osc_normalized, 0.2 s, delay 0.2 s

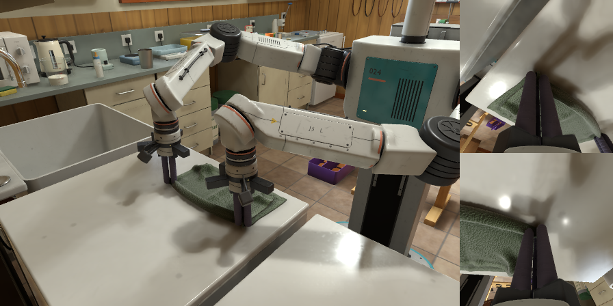R 682 -370 17, 0 -5 -100, 87 -50 2, 9. L 676 -100 18, 0 5 -100, 87 -49 -2, 9. Camera 1100 282 488, -63 -63 -46, -70 72 -2

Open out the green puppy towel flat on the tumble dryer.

[-0.026, 0.007, 0.065, 0.000, 0.000, 0.000, 0.92, -0.023, -0.001, 0.061, 0.000, 0.000, 0.000, 0.93]
